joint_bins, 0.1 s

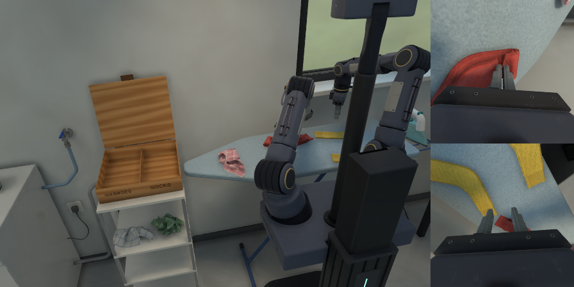R joints 7 21 11 92 -26 70 -39, 470 -260 1052, 0 0 -100, -79 62 0, 36. L joints -47 67 -22 78 -39 55 23, 554 12 907, 35 46 -82, 49 65 58, 3. Torso joints 539. Base. Camera -711 504 1745, 84 -12 -53, -19 -98 -7

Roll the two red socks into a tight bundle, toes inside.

128 128 128 128 128 128 128 84 128 128 128 128 128 128 128 30 128 128 128 128
